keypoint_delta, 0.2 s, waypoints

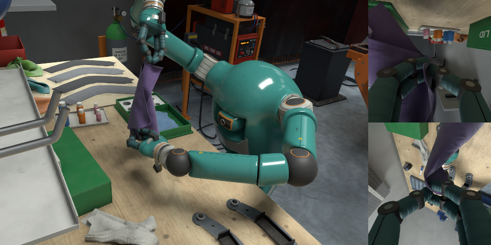R -73 295 839, 3 74 -67, 68 48 56, 0, tips 0 -3 142, 12 6 145, -12 3 144. L -116 544 823, -60 18 78, -79 0 -61, 0, tips 0 4 143, 12 -8 145, -12 -6 146. Base. Camera 654, 4 51 86, 100 -7 0

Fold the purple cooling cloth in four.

R499500500502500500502500500t500505498i500493497m500496498 L503499496496501497503501503t500492496i500507497m500507497
